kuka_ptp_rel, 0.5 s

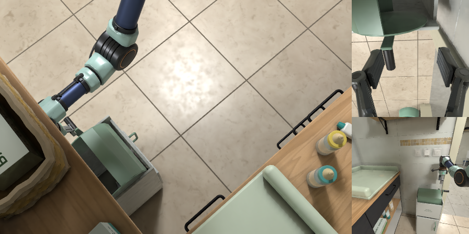R joints 81 26 78 0 -104 -81, 75 -488 795, 0 0 -100, 0 -100 0, 70. Torso joints 327. Base. Camera 540 -368 2084, -21 16 -96, 65 76 -2

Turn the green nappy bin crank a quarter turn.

END
